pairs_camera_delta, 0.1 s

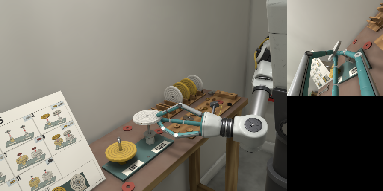R 54 79 849, -92 -9 39, 8 92 39, 5, tips 0 -13 198, 5 5 197, -5 5 197. Base. Camera 515, -10 -91 -39

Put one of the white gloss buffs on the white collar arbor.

position x=+1 y=+4 z=+2 rotation rx=+0.9 ry=-0.4 rz=+0.8 grip=-2 thumb thumb_x=+0 thumb_y=+16 thumb_z=-5 index index_x=-14 index_y=-11 index_z=-7 middle middle_x=+14 middle_y=-12 middle_z=-7
